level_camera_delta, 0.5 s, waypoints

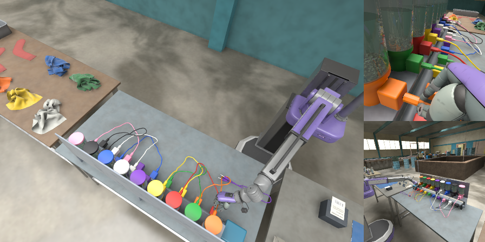R 258 1155 211, -28 84 -46, -86 -1 50, 0, tips 12 42 121, 16 59 122, 6 35 74, -8 28 65, -17 31 57. Base. Camera 1309, 5 83 56, 100 -6 0

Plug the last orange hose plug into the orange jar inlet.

R497500488499499500500t507529485i505471488m501499497r500501498l501500500 B500500500
